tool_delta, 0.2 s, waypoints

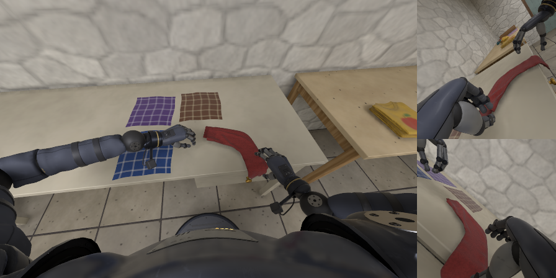R 221 535 245, -16 86 49, -28 -51 81, 81, tips 14 -2 125, 21 95 126, 4 95 125, -13 95 122, -28 95 107. L -78 505 328, 42 88 21, -79 47 -40, 8, tips 15 -35 124, 21 -58 125, 4 -58 125, -12 -59 122, -28 -61 109. Base. Head -5 55. Camera 1393, 0 82 57, 100 0 0

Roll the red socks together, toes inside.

R505482499492499502505t501497500i500503500m500503500r500503500l499504498 L500500500500500500501t500500500i501499500m501500500l500500500 B500500500
